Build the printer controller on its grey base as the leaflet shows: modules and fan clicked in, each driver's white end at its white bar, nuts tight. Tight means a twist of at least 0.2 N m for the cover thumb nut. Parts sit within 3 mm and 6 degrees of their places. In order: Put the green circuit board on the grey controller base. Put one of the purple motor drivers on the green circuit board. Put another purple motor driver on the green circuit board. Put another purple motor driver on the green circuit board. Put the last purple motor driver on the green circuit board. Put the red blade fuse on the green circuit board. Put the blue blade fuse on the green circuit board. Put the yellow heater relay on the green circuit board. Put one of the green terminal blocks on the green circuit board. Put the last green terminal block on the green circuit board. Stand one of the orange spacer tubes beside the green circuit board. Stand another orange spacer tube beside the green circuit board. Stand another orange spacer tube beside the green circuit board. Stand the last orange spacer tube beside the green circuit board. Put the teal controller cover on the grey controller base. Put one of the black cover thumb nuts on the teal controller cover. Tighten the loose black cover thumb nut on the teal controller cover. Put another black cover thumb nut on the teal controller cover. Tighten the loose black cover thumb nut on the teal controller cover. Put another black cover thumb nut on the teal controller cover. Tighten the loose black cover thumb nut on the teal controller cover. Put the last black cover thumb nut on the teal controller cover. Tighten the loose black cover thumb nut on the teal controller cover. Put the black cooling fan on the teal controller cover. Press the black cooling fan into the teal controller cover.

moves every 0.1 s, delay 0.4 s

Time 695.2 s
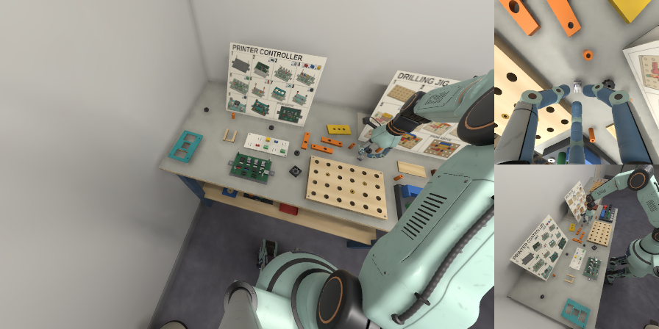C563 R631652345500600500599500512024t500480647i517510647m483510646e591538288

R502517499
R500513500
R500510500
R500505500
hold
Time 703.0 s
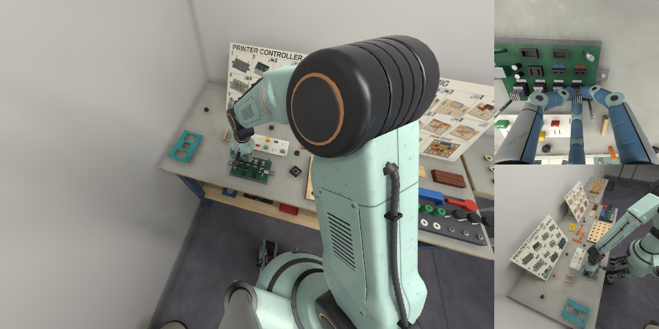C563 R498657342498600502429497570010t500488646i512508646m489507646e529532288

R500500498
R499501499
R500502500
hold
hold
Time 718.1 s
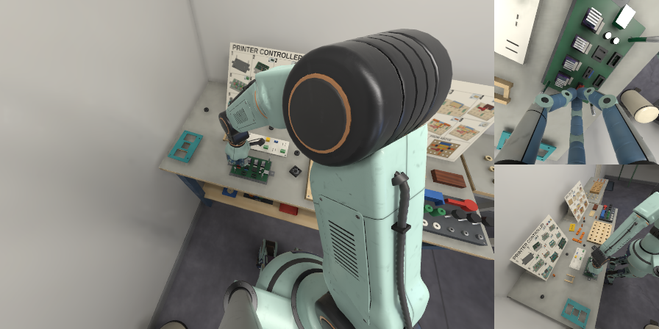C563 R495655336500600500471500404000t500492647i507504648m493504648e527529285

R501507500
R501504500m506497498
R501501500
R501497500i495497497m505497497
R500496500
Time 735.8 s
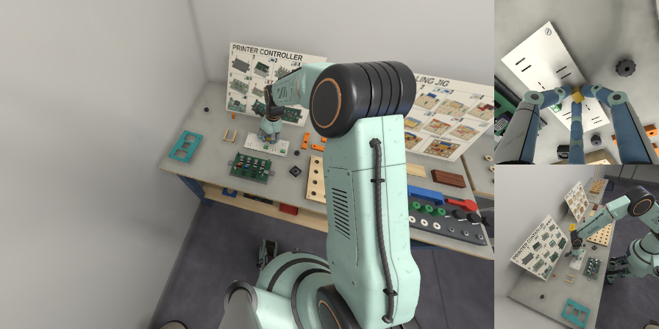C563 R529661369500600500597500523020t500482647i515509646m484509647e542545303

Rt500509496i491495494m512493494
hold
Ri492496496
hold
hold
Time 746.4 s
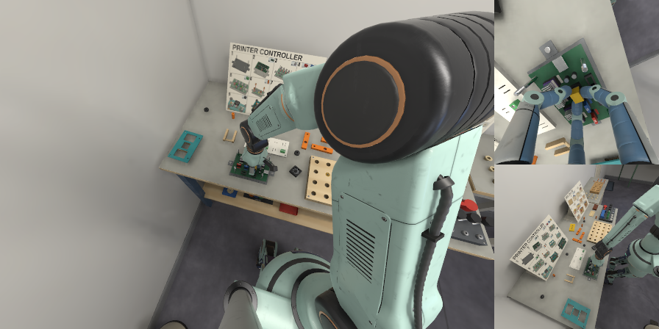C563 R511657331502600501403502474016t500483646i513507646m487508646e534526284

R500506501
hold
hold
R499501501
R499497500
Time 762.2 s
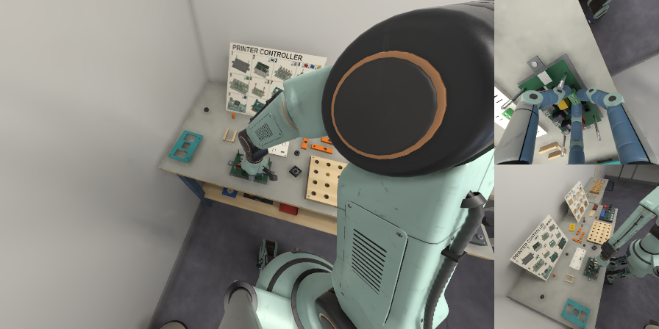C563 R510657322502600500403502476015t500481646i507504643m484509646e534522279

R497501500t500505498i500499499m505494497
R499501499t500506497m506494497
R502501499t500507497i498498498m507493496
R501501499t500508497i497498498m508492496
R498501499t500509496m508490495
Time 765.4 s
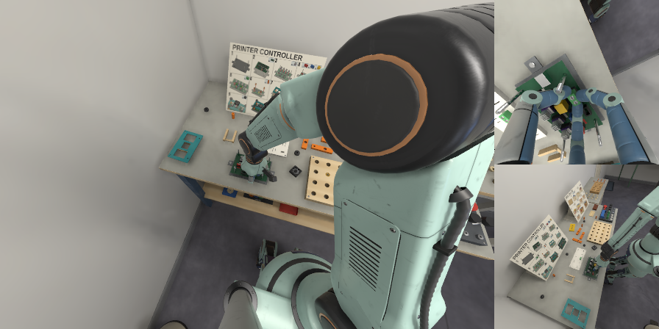C563 R510659322502600501403502476013t500482645i506504642m485510645e533523281

Rm498501500
Ri507504501
R500492500t500499500i509505502m498500500
R500481500i509505503
R503471506t500498501i507503503m498500501
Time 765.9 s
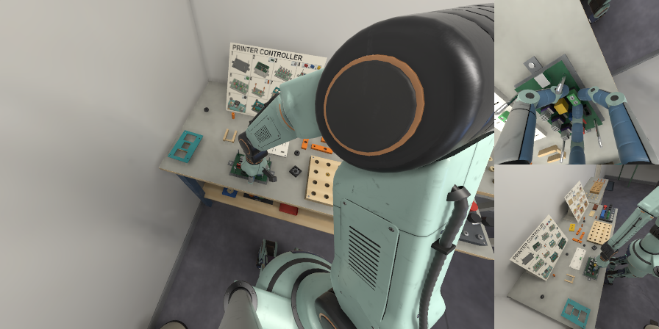C563 R510659322502600501403502476021t500477646i509506643m482512646e533524281

R507467517i504502502
R513474531
R518484544i501501500
R521494550499500501500
R521499552
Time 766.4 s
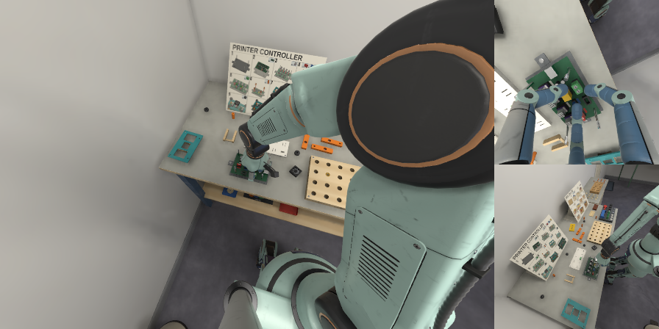C563 R511650324502600501403502476032t500476646i520511646m479513646e535520277

R519505547i501500500
R517511540501500500500
R511517527
R505521512
R501516503
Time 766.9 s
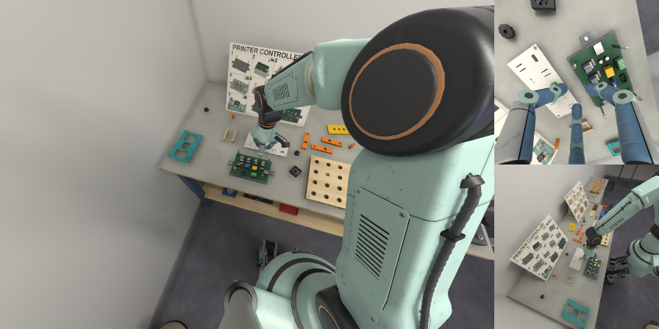C563 R521644348501600499403501476034t500475647i521512646m479513647e540524284

R500508500
hold
hold
R500501500
R500509500500501501500
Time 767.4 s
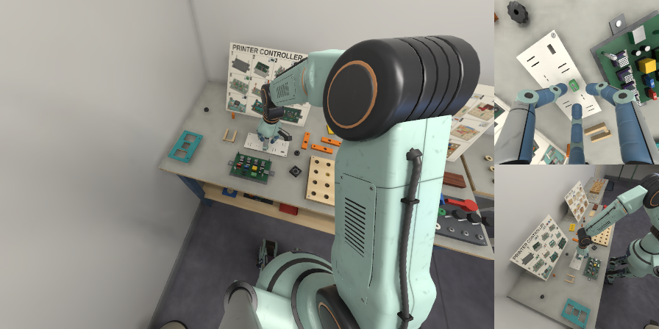C563 R525652358501600500403501476034t500475647i522512646m479513647e541533293

R500517500
R500518500
R500515500
R500512500
R500509500
R500505500
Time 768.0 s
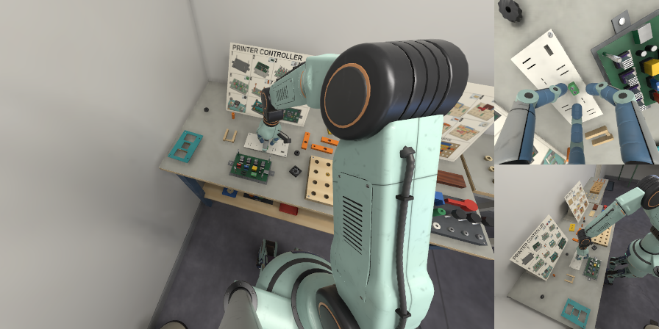C563 R525656358500600500403500477034t500475647i522512646m479513647e541535295

hold
Rt500506500i496498500m504497500
hold
Rt500506500i496498500m505497500
Rt500506500i496498500m505497500
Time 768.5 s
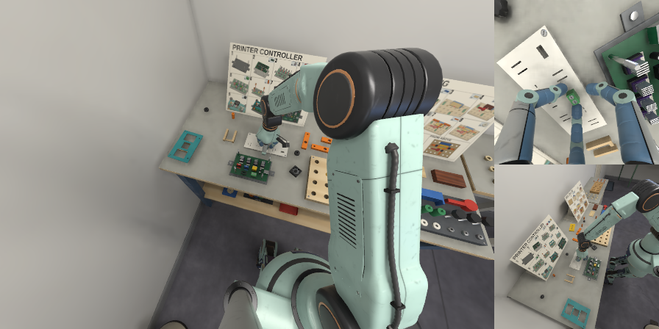C563 R525662358500600500403500476034t500475647i522512646m479513647e541538298

Rt500501499i496498500m500499499
Rt500500499i496498500
R500501500i496498500
Ri496497500
Ri496497500
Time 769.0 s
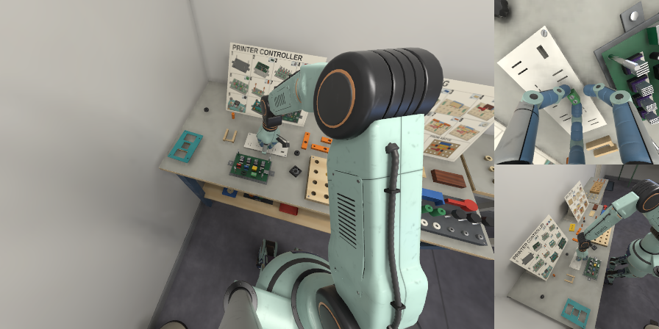C563 R525662358500600500403500476025t500481647i518510646m482511647e540538298

Ri496497500
Ri495498500m500499500
Ri495498500
Ri495498500
Ri495497500
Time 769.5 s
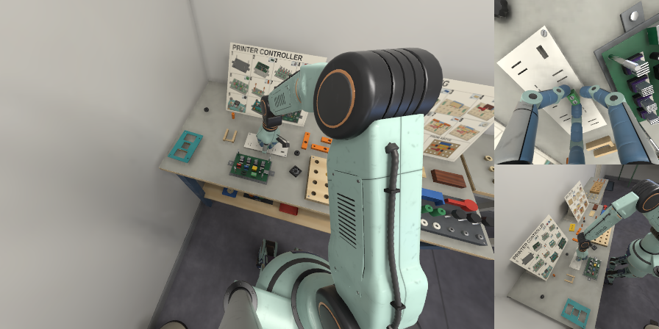C563 R525662358500600500403500476021t500480647i512507647m481511647e541538298

Rt500504498i497498497m506497497
Rt500509496i493495494m511494495
Rt500510496i492495493m513493494
Rt500507497i494497496m509494496
hold
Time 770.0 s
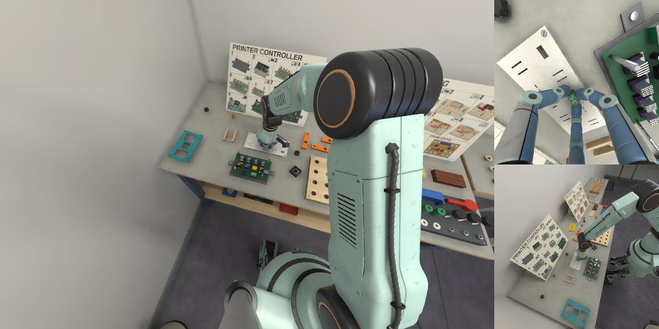C563 R525662358500600500403500476017t500480647i506504647m481511647e541538298

Rm508493496
hold
R500499500
R500494500
R500488500
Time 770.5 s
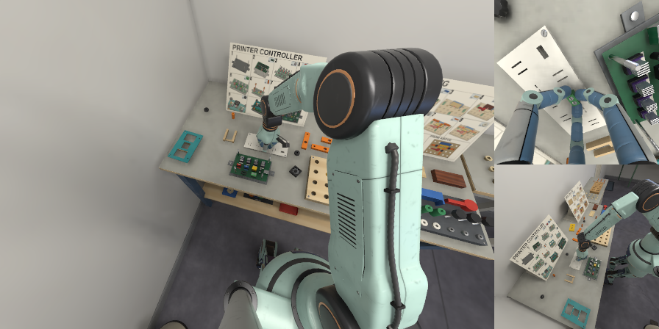C563 R525662358500600500403500476013t500482646i505503645m483511646e541538298

R499480499
R497474496m507492496
R489472485
R479475473
R472483463
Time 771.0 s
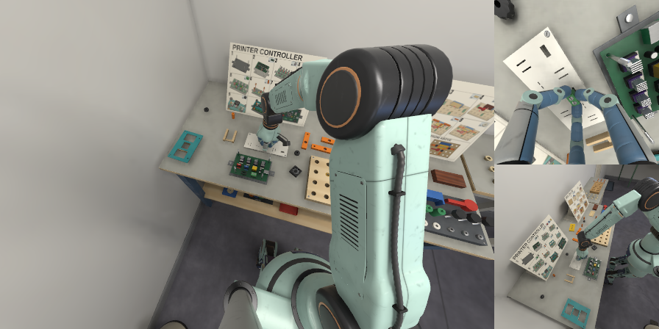C563 R525658358500600500403500476013t500482646i505503645m483510646e541537296

R469493459t500508497i493497496m509492495
R467498457499499500500t500509496i492496495m511491494
R468501459t500510496i491496495m512490494
R470507461
R474514467t500509497i494497497m510491495
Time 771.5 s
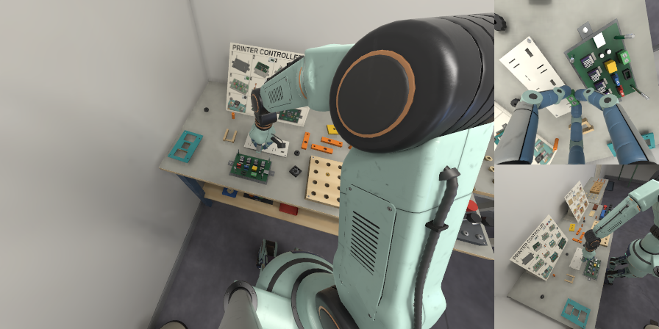C563 R515646345500600501403500476013t500482646i505503645m482510646e539526286

R485519481t500509496i493496496m511490494
R495521493t500508496i494497496m510491494
R500514499t500507497i495497497m509491495
Ri496498498m508492495
R500500500
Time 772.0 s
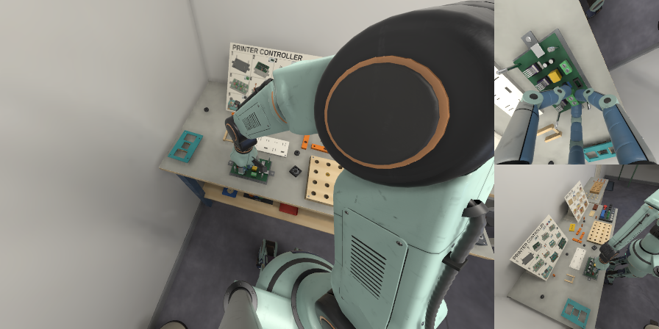C563 R500650325501600500403501475013t500482646i504503645m482510646e532522278

hold
R500500500501500500500
R502503499505498499500
R503505497508497499500
R501505498506498500500
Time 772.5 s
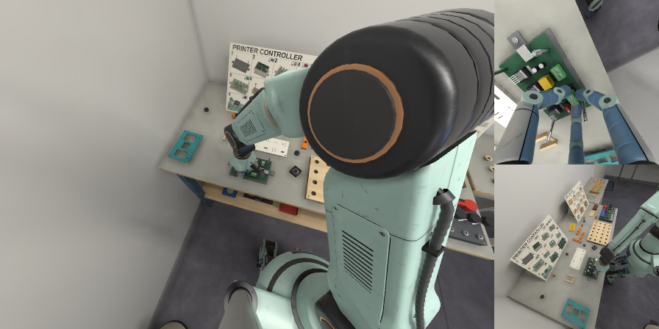C563 R499655324500600500403500476014t500482646i505503645m482510646e529524280

R499503500
R499502501i497498498
hold
R501501500
hold
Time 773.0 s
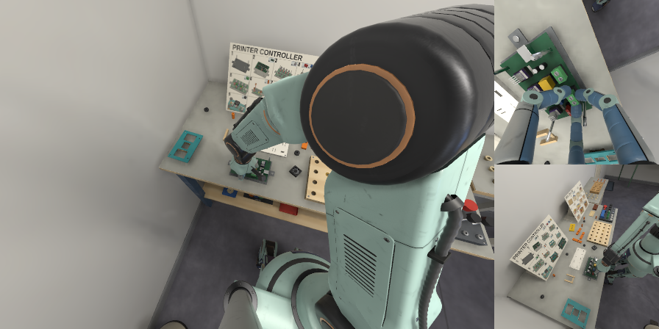C563 R500657324501600508404503473014t500482646i505503645m482510646e529523279

R499500500
R497500500
R499501500
R502501499
R501500498
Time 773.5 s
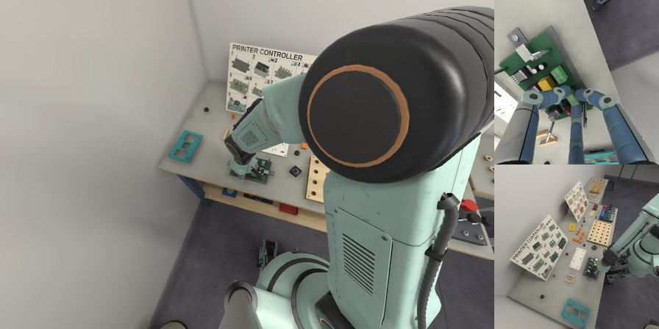C563 R500657324501600508404503473014t500482646i505503645m482510646e529524279

R498500499t499508496i498499499m509491495
R499500501
R501501502
R501502501
R500502500
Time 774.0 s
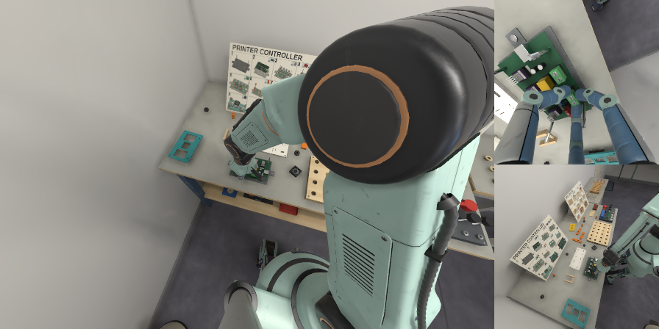C563 R499657324501600508404503473014t500482646i505503645m482510646e529523279

hold
hold
hold
R500502500t499511495i493496496m513489493
R500505500t499512495i492495495m514488492
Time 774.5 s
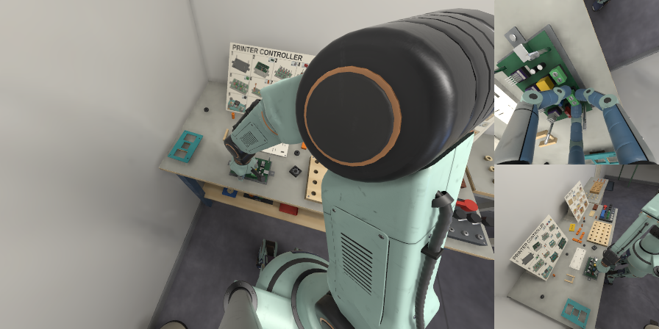C563 R499658324501600508404503473014t500482646i505503646m482510646e528524279

R500506500
R500506499t499513494i492495495m515487491
R500508500t499514493i490494493m517486489
R501509500500500499500t499516492i488493492m518485488
Rt499517492i487493492m519484488
Rt500515493i483490487m520489489
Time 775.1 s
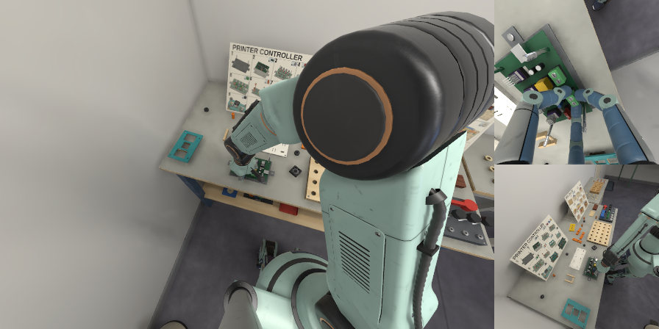C563 R499659324500600508404503473012t500482646i504502645m482509646e528525280

R500504500
R500500500
R500499500
R500498500
Rt500510496i490493493m514491494
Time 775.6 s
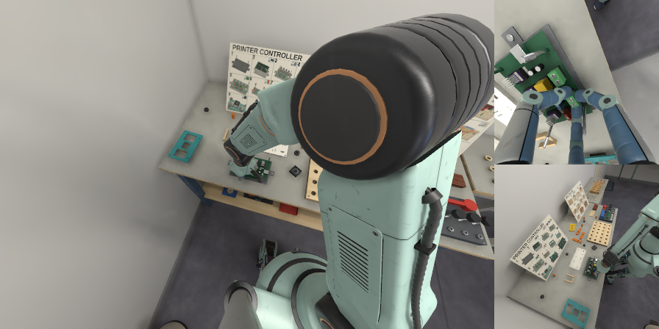C563 R499659324501600509404504473011t500483645i503502644m483510645e527525281

R500498500
Rm514491493
Ri489493492
Rt500508496i491495494m511493494
R500501500t500503499i497498498m504498498
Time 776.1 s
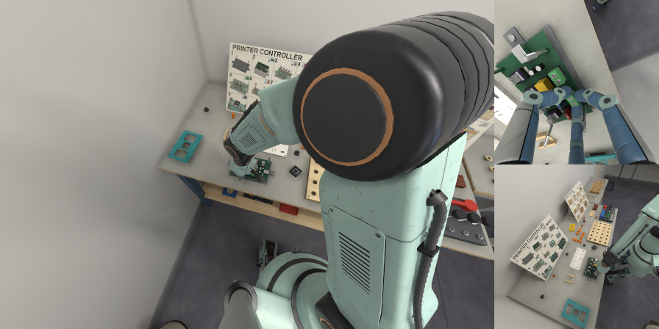C563 R499659324501600509404504473012t500483645i504502645m483510646e528524280

R500502500t500499500i501501500m499501500
Rt500497500i503501500m497501500
Rt500495500i504502500m496502500
Rt500492500i516509501m493503500
Rt500494500m495503500
Rt500498500m500500501
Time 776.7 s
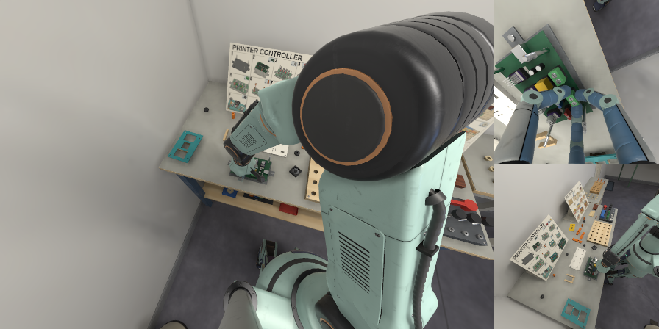C563 R499659324501600509404504473015t500481646i505503645m481511646e528525280

R501496500t500499501m502499500
R501483500
R505471501500502500500t500503501i498499501m505497500
R520466505500508500500t500502500i499500500m502499500
R536470510499515501500t500505499i494496498m507496498
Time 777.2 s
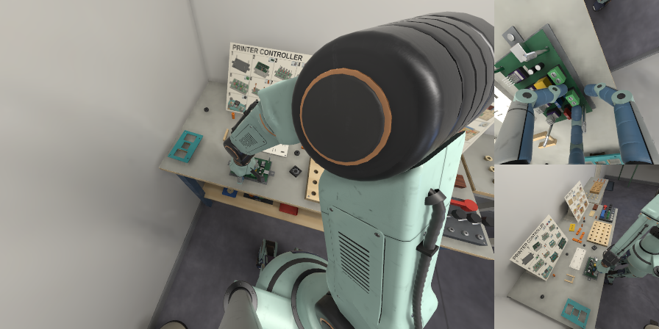C563 R499659324501600509404504473035t500475646i520512646m476514647e528525280

R550481515499522501500t500502499i498499499m502499499
R558493518499527500500t500508497i491495496m509495496
R560499519498531500500t500501500i500500501m501500500
R561500519498535500500t500506498i493496497m507496497
R561501518499537500500t500497502i504502503m496502503
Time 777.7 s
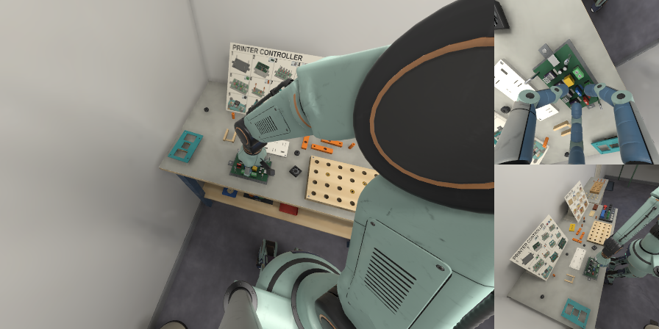C563 R510644327501600508401502489027t500478646i518510646m482511646e536517273

R561501518499539500500i504502502m496502502
R561500519499541500500
R561500519499541500500
R562501518500542500500
R562501518500542501500
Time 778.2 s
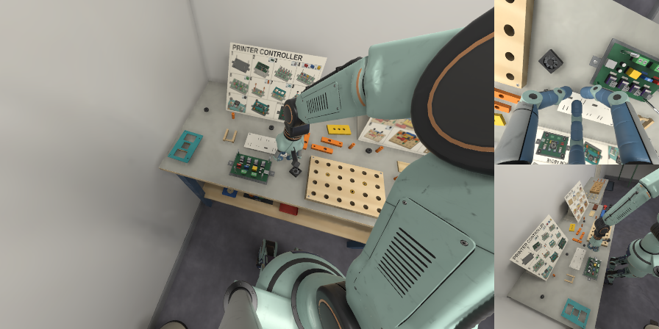C563 R543643336503600503413501550019t500482645i514508645m486508645e549517275

R561500518500540501500
R562501518500540500500
R560501518501538500500
R561500518501536500500
R561500518501532500500
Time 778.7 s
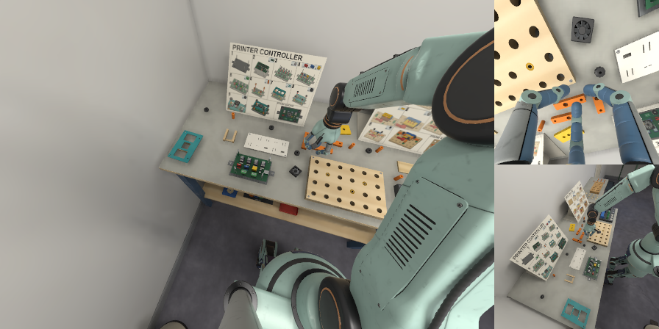C563 R577643346502600499474501597026t500479647i518510647m482510646e562522282

R560502518501529500500
R555508516501524500500
R544514513501519500500
R525521507501511500500
R508521503501504499500
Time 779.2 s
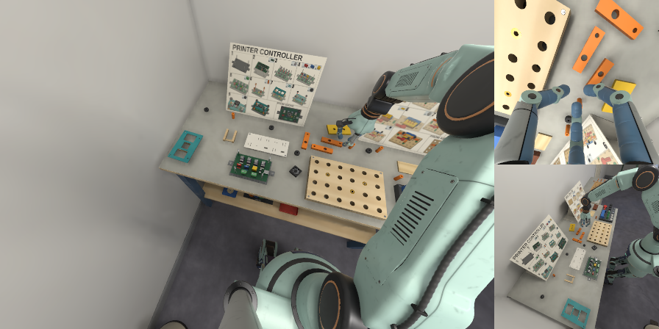C563 R610643355500600499540501592026t500479647i518510647m482510646e578532289

R501512500
R499504500
R499501500500500500500
hold
R500500500
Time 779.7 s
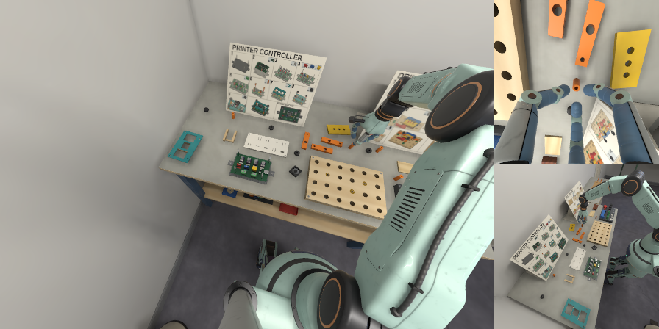C563 R626652360500600500561500579026t500479647i518510647m482510646e589545295

R500502500
R501511500
R502518500
R502519500
R500515499
R500511500
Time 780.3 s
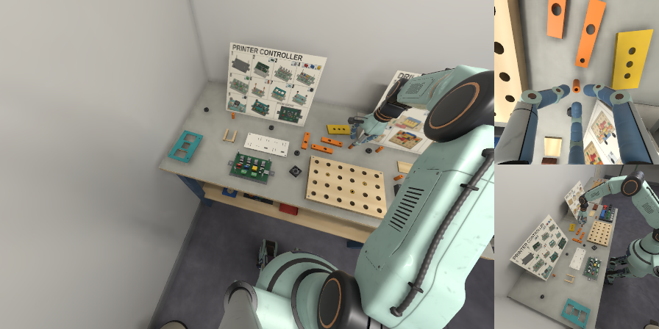C563 R626653360500600500561500579026t500479647i518510647m482510646e589545295

R500508500
hold
hold
R500500500t500502500i498499500m501499500
Rt500505500i496498500m504498500
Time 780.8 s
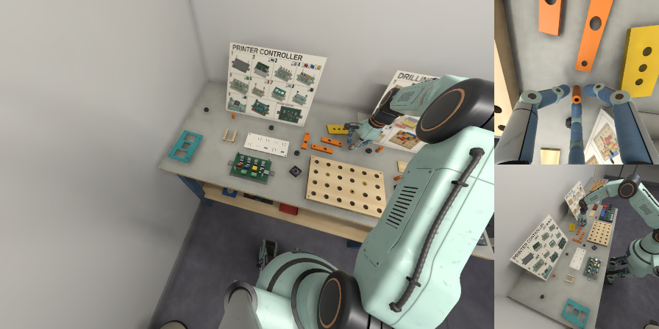C563 R626661360500600500561500579026t500479647i518510647m482510646e590550297

hold
Rt500505500i496497500m504498500
Rt500505500i496497500m504498500
Rt500505500i496497500m504498500
Rt500505500i495498500m504497500
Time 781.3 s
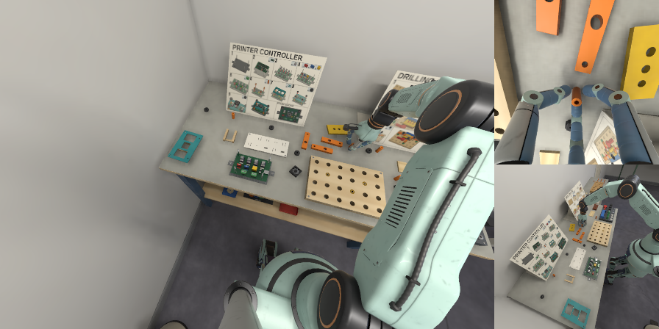C563 R626662360500600500561500579021t500482647i516509647m484509646e590550297

Rt500502499i497498498m502498499
Rt500505497i493496496m506496496
Rt500508495i489493493m511494493
hold
hold
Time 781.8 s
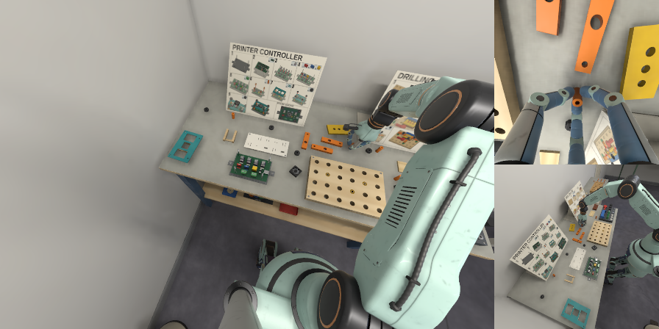C563 R626662360500600500561500579012t500488647i512507648m487508647e590550297

R500494500
R500486500
R500476500
R498467500
R489460499500499500500
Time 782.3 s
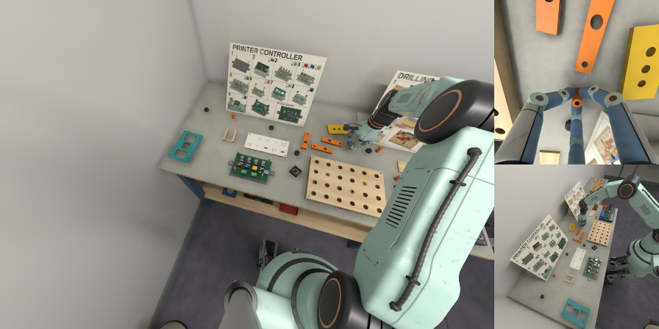C563 R626662359500600500561500579010t500488646i512506646m488507646e590550297

R476457498500498500500
R461469496499497500500
R449483495499497500500
R444493495500496500500
R442497495500495501500
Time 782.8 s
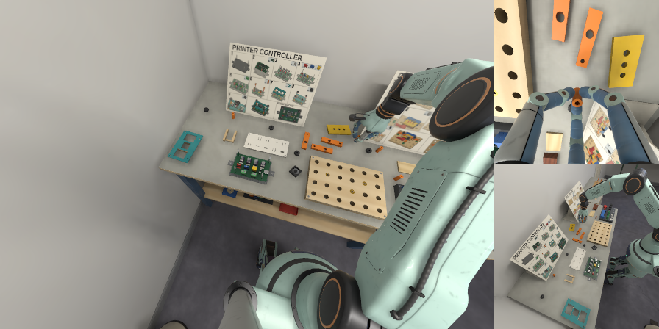C563 R623645359500600501560499580010t500488646i512506646m488507646e587542293

R443500495499495501500
R442500495499496501500
R441500495500495500500
R442500494500495500500
R442500494500494501500
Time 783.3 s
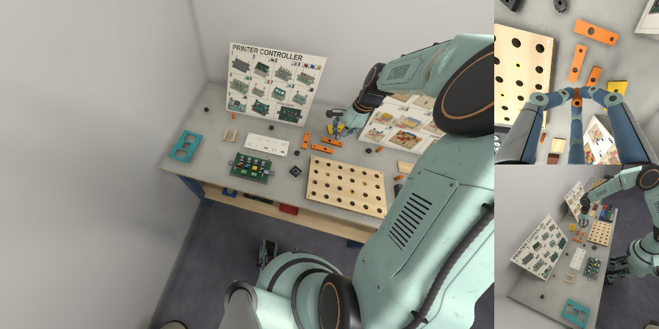C563 R595638357500600500554499584010t500488646i512506646m488507646e573530288

R442500495500494501500
R442500495500494501500
R443500494499495501500
R443500494499495501500
R443500495500494501500
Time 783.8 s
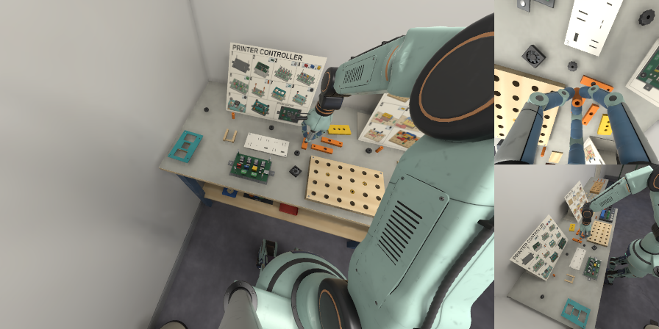C563 R563639354501600500545499589010t500488646i512506646m488507646e560525285

R442500495500495501500
R442500495500495501500
R443500494500495500500
R444500494500496500500
R444501494500497501500
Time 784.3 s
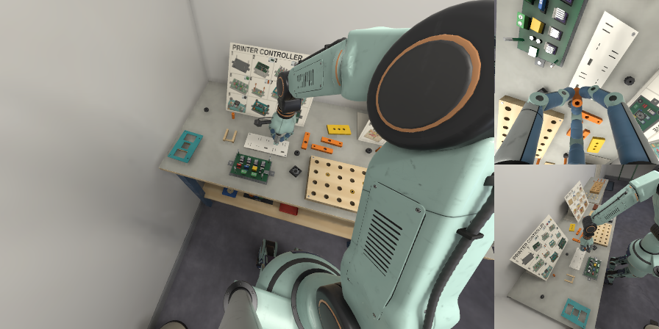C563 R531639352501600500536500593010t500488646i512506646m488507646e547524284

R451503496500497501500
R466511497
R483516498500498501500
R493511500
R498504500
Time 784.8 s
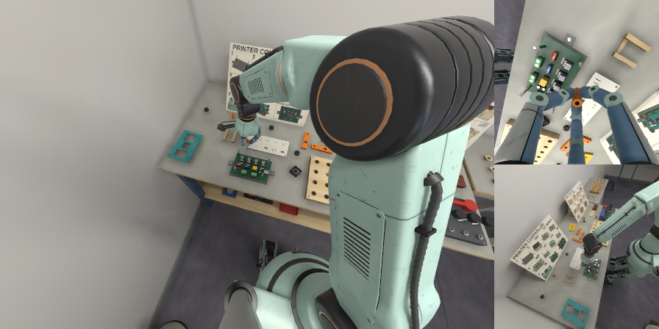C563 R501639349501600500529500596010t500488646i512506646m488507646e533527285

hold
hold
hold
hold
R501502501500500502500
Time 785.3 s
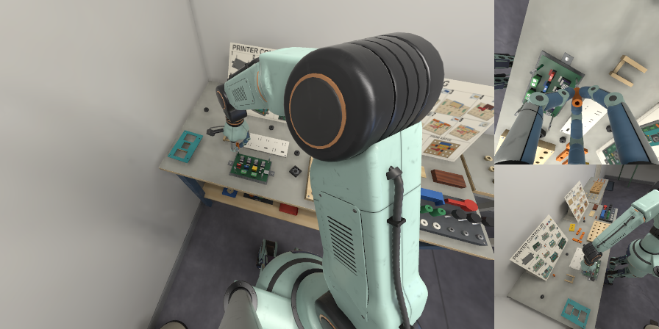C563 R493644348500600500526500596010t500488646i512506646m488507646e528531287

R501505501501500503500
R502505501
R502503500
R501503500
R501503501
hold
